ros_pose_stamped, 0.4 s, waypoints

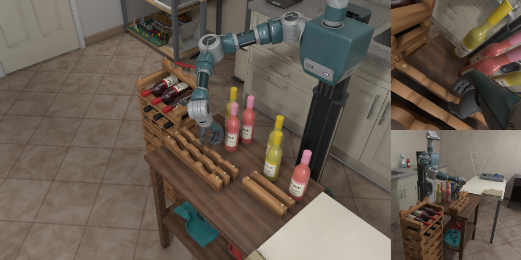R 508 -185 85, 23 1 -97, -97 -2 -23, 30, tips 15 24 124, 21 69 125, 4 70 126, -13 70 121, -28 72 109. Base. Camera 1253 636 1146, -48 -57 -67, -76 65 -1
pose: {position: {x: 0.5076, y: -0.1847, z: 0.0851}, orientation: {x: -0.708, y: 0.696, z: -0.081, w: 0.085}}
gripper: {position: 0.0304}
thumb: {thumb_x: 0.0151, thumb_y: 0.0241, thumb_z: 0.1242}
index: {index_x: 0.0212, index_y: 0.0693, index_z: 0.1255}
middle: {middle_x: 0.0040, middle_y: 0.0697, middle_z: 0.1257}
ring: {ring_x: -0.0126, ring_y: 0.0698, ring_z: 0.1215}
little: {little_x: -0.0275, little_y: 0.0719, little_z: 0.1095}
base: {forward: 0.0000, left: 0.0000, turn_left: 0.000}

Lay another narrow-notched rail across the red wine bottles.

pose: {position: {x: 0.5057, y: -0.1854, z: 0.0345}, orientation: {x: -0.708, y: 0.696, z: -0.080, w: 0.085}}
thumb: {thumb_x: 0.0152, thumb_y: 0.0243, thumb_z: 0.1245}
index: {index_x: 0.0212, index_y: 0.0691, index_z: 0.1257}
middle: {middle_x: 0.0040, middle_y: 0.0698, middle_z: 0.1257}
ring: {ring_x: -0.0126, ring_y: 0.0696, ring_z: 0.1215}
little: {little_x: -0.0271, little_y: 0.0724, little_z: 0.1094}
